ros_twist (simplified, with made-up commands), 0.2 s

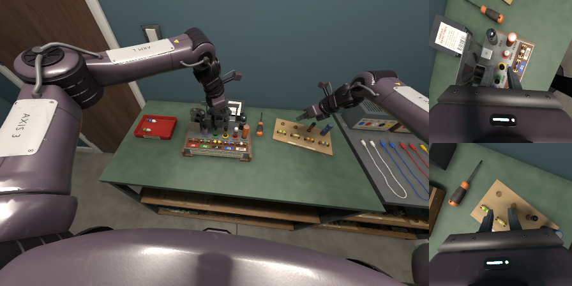R 692 -362 126, 42 22 -88, 46 -89 0, 31. L 594 8 197, 12 -35 -93, -97 -24 -4, 30. Base. Camera 131 6 608, 60 7 -80, 11 -99 0

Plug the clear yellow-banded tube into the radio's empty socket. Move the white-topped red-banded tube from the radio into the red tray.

right_twist: {linear: {x: 0.058, y: -0.227, z: -0.040}, angular: {x: -0.02, y: 0.02, z: -0.50}}
right_gripper: {position: 0.031}
left_twist: {linear: {x: -0.011, y: -0.173, z: -0.017}, angular: {x: -0.38, y: 0.00, z: 0.08}}
left_gripper: {position: 0.030}
cmd_vel: {linear: {x: 0.000, y: 0.000}, angular: {z: 0.00}}
